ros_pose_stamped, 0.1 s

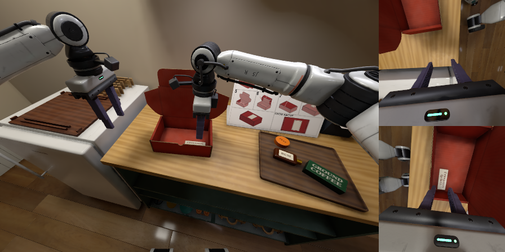R 493 -41 108, 1 0 -100, 99 -13 1, 40. L 504 270 162, 0 0 -100, -99 12 0, 60. Base. Head 0 43. Camera 152 0 458, 73 0 -69, 0 -100 0
right_pose: {position: {x: 0.4928, y: -0.0410, z: 0.1078}, orientation: {x: 0.752, y: 0.659, z: 0.003, w: 0.002}}
right_gripper: {position: 0.0403}
left_pose: {position: {x: 0.5039, y: 0.2704, z: 0.1616}, orientation: {x: 0.663, y: -0.749, z: -0.002, w: 0.001}}
left_gripper: {position: 0.0600}
base: {forward: 0.0000, left: 0.0000, turn_left: 0.000}
head: {pan: -0.001, tilt: 0.759}

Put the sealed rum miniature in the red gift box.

right_pose: {position: {x: 0.4848, y: -0.0880, z: 0.1108}, orientation: {x: 0.769, y: 0.640, z: 0.000, w: -0.001}}
left_pose: {position: {x: 0.5039, y: 0.2700, z: 0.1618}, orientation: {x: 0.663, y: -0.749, z: -0.002, w: 0.000}}
base: {forward: 0.0002, left: 0.0000, turn_left: 0.000}
